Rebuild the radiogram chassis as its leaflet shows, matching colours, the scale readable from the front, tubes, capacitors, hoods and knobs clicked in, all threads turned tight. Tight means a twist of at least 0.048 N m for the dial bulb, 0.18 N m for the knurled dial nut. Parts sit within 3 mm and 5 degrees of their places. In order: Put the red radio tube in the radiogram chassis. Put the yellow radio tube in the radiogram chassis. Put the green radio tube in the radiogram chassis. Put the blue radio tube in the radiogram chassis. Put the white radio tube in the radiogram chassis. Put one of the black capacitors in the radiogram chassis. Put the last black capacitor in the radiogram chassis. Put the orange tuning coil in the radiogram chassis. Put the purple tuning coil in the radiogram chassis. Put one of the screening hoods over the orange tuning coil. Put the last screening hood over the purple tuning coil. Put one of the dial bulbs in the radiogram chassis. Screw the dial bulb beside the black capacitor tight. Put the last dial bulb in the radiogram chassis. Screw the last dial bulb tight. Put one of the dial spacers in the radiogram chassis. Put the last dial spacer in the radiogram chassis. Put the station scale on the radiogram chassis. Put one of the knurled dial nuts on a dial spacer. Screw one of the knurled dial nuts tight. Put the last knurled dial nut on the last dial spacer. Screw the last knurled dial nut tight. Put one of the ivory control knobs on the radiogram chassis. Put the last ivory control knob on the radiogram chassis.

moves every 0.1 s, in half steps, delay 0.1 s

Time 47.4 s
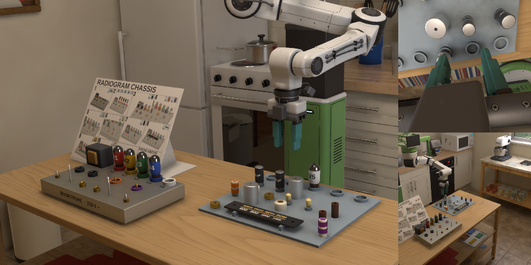C516 R563625618500600500426499568046e624549671

R582542495
R550540497
R522526499
hold
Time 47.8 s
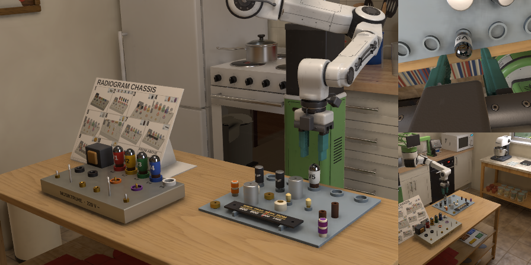C516 R575632618500600500427500568046e626550678

hold
hold
R498524500500498500500
R500546500
R500556500
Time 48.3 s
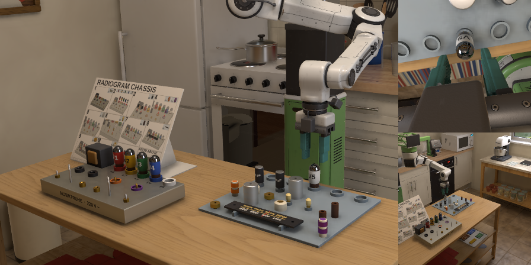C516 R575637618500600500426500567046e625553678

R500550500500500500478
R498534500
R500516500
hold
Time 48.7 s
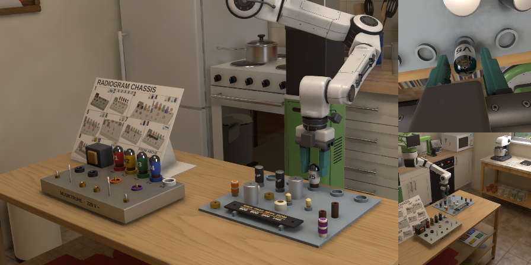C516 R575643618500600501426499567046e624557678

hold
hold
hold
hold
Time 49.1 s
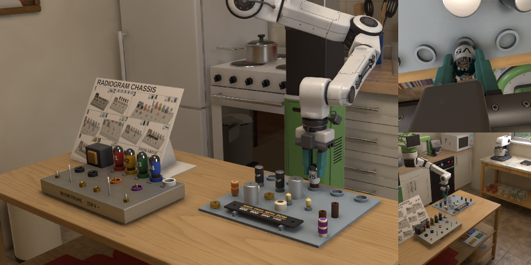C516 R575644618500600500426500567030e624557678

R500502500498500500491
hold
R500502500500500500500
hold
hold
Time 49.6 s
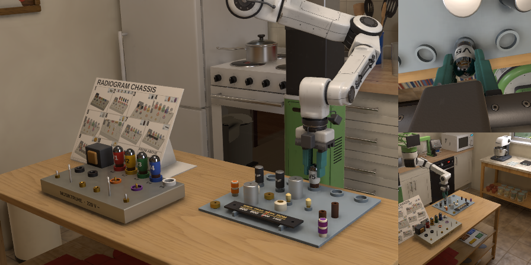C516 R575644618500600500426500567030e624557678

R498476500e508476495
R492450501
R466428500
R436420500
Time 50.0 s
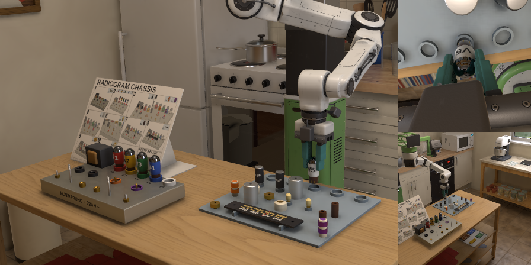C516 R571632618500600500426500567030e625552677

R408426500
R392440501
R380456500
R376466498
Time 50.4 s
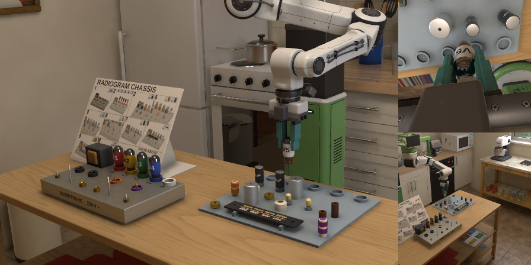C516 R548620617500600500426500567030e621551661

R372474498500502500500
R370480501e422516381
R370488501
R372494500
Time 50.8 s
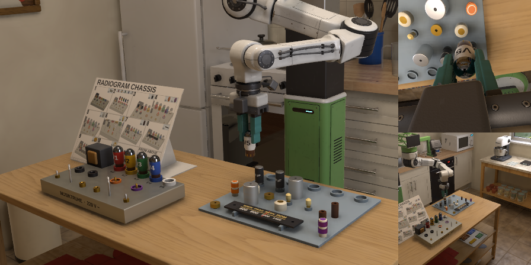C516 R521616617501600500427500568030e605555637

R370500499
R370504499
R370512499
R372520500e374516438
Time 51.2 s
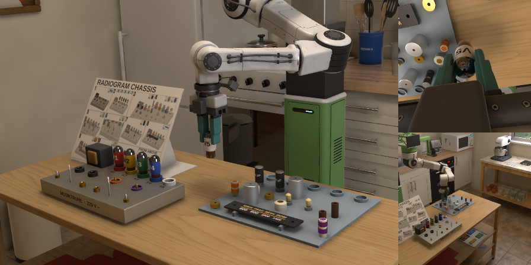C516 R498617617501600500426500568030e580562619

R382532500
R396544499
R428550499500502502500
R462546498
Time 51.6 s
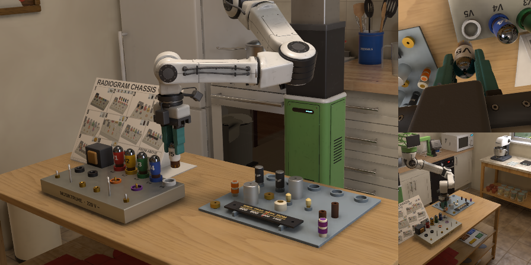C516 R476624617501600500427500568030e559566612

R488530499
hold
hold
hold
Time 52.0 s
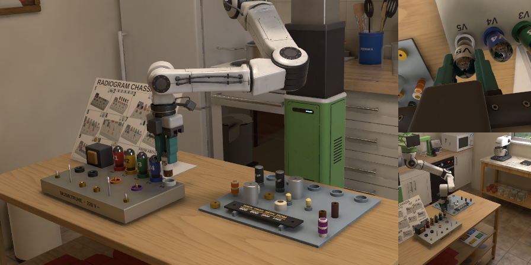C516 R475628617500600500427500568030e557568613

hold
R500512500
R500524500
R500528500
R500524500
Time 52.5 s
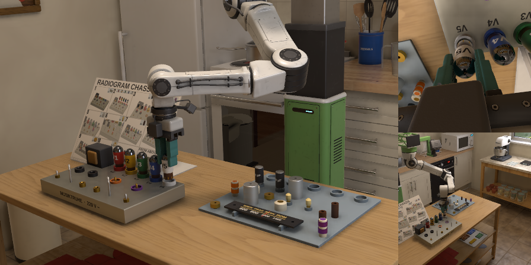C516 R475632617500600500427500569030e557570614

R500522500
R500524500
R500524500
R500526500
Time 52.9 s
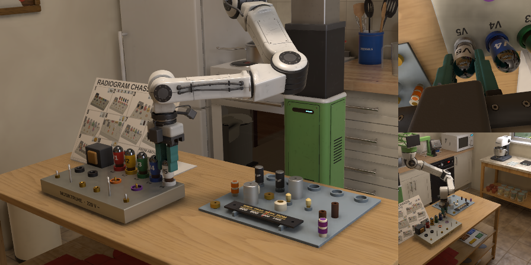C516 R475634617500600500427500568030e557571615

R502528500e500502500
R500524498
R500518498
R500510498
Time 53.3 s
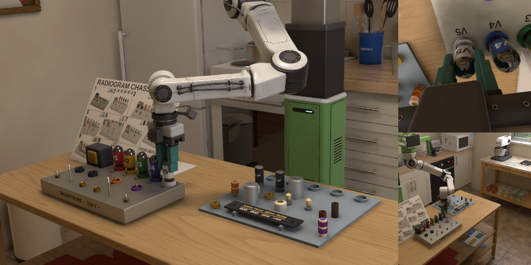C516 R475634617500600500427500569029e557571614

R500504498
R500498498
hold
hold
R500502500
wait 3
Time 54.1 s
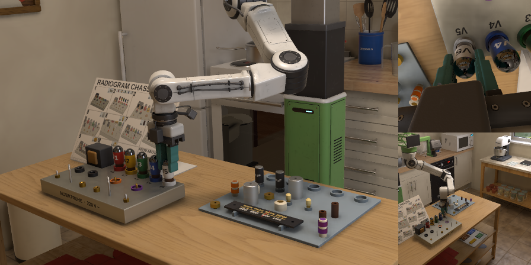C516 R475634618500600500427500569029e557571614

R500502500
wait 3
R500502500500500500510
R500500498500500500508
R500498498
hold
R500498500
hold
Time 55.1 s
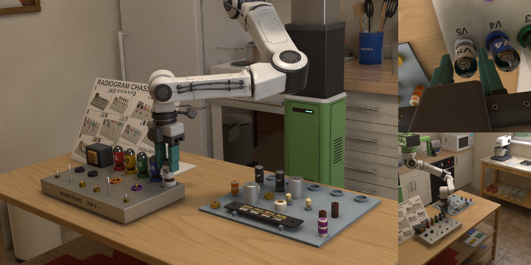C516 R475634617500600500427500569037e557570614

R500498500
R500478500
R500454500
R506442502500500500503
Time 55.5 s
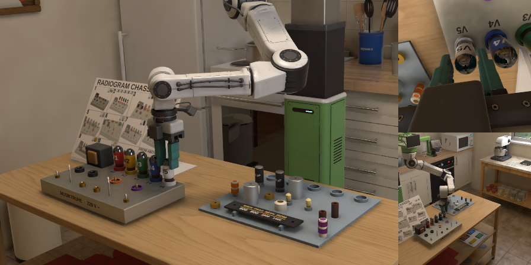C516 R475627617500600500427500569037e557569613

R520442505
R553456511
R585470516500498500500e583476519
R610490521
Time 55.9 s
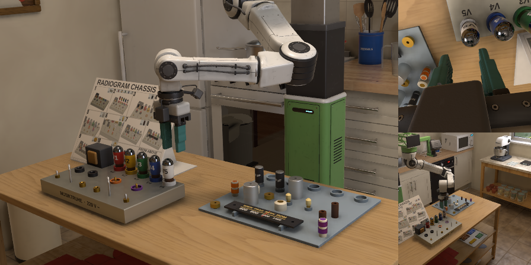C516 R488618620500600500427500568040e567564614

R622504522
R626516524
R626524524
R624532524e614480591
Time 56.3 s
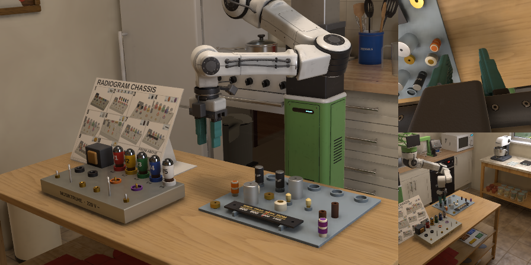C516 R510621624499600500427500568040e593563629

R622540522500498498500e607474597
R614548521
R597554520
R567554514
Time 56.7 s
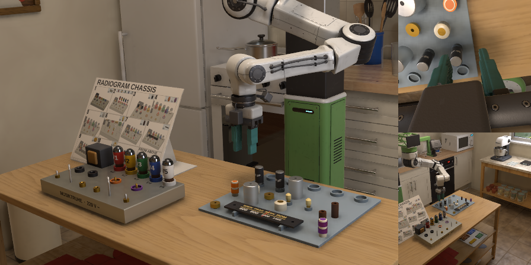C516 R535632629500600500426500567040e612559649

R539548507
R516530503
hold
hold
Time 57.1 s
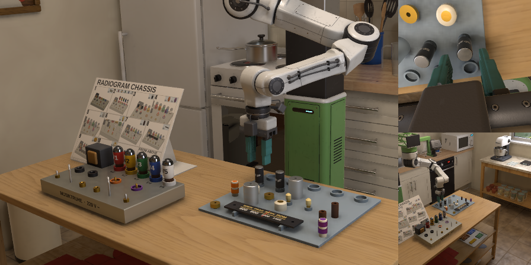C516 R539636629500600500426500567040e615560655

hold
R500522500
R500542498
R500550498
R500544500500500500477
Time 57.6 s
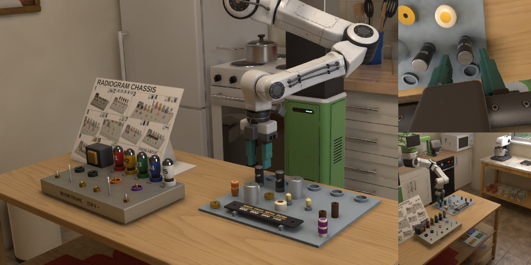C516 R539642629500600500426500567040e614563655

R500530500
hold
R500504500
hold
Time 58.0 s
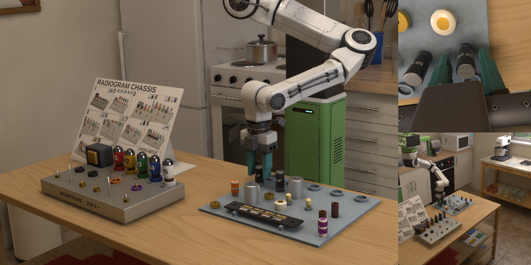C516 R539646629500600500426500567033e613565656

hold
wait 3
R500502500500500500490
hold
hold
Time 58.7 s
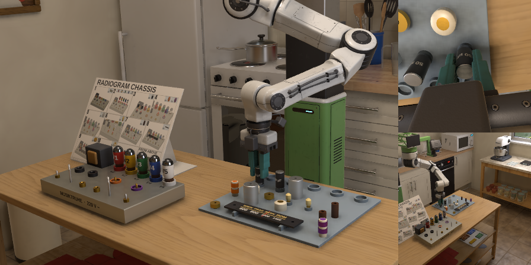C516 R539647629500600500426500567024e613565656

R498480502
R492456503
R466438506
R435434512
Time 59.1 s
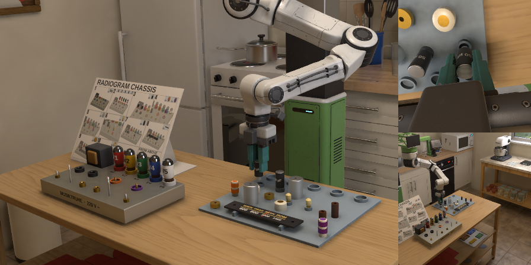C516 R536639629500600500426500567024e613562653

R407436518
R393444521
R385452522
R381458522
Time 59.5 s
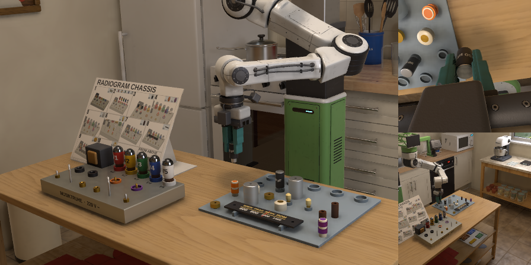C516 R515626633500600500426500567024e597568636

R377464522e370526410
R377468524e361494403
R377472524e356482413
R375474524e351464422
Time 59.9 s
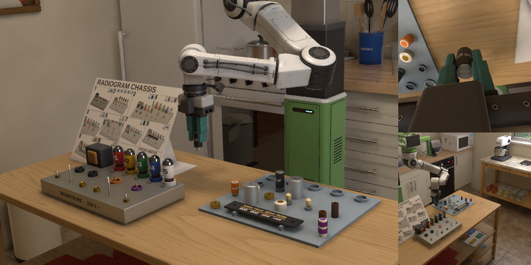C516 R490619638501600500426501567024e569569617

R373478524e352468442
R373482522500502502500e353480464
R373486524e359494485
R373488524e364492497
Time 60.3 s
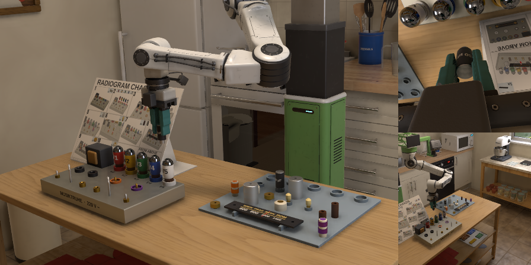C516 R464614643501600500426501568024e538565609

R373492522e368488507
R373498522e373486514
R373504522e377488524
R373512522e382488534
